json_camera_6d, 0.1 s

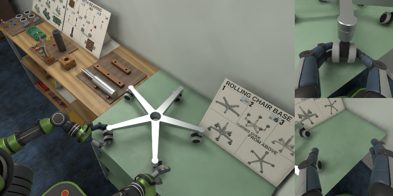R 89 337 866, 82 25 52, 15 77 -62, 126, tips 0 -75 146, 12 74 147, -12 74 147. L -193 185 1140, 85 15 50, 22 76 -61, 47, tips 0 32 145, 12 -32 146, -12 -32 146. Base. Camera 1033, -1 -62 -78
{"right": {"position": [0.089, 0.337, 0.866], "rotation": [0.556, -0.584, -0.592, 0.153, 0.772, -0.618], "gripper": 0.126, "thumb": [0.000, -0.075, 0.146], "index": [0.012, 0.074, 0.147], "middle": [-0.012, 0.074, 0.147]}, "left": {"position": [-0.193, 0.185, 1.140], "rotation": [0.473, -0.632, -0.614, 0.224, 0.761, -0.610], "gripper": 0.047, "thumb": [0.000, 0.032, 0.145], "index": [0.012, -0.032, 0.146], "middle": [-0.012, -0.032, 0.146]}, "base": [0.000, 0.000, 0.000]}

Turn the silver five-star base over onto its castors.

{"right": {"position": [0.089, 0.337, 0.866], "rotation": [0.556, -0.584, -0.592, 0.153, 0.772, -0.617], "gripper": 0.126, "thumb": [0.000, -0.075, 0.146], "index": [0.012, 0.074, 0.147], "middle": [-0.012, 0.074, 0.147]}, "left": {"position": [-0.193, 0.184, 1.139], "rotation": [0.478, -0.631, -0.611, 0.221, 0.760, -0.611], "gripper": 0.053, "thumb": [0.000, 0.036, 0.145], "index": [0.012, -0.036, 0.146], "middle": [-0.012, -0.036, 0.146]}, "base": [0.000, 0.000, 0.000]}
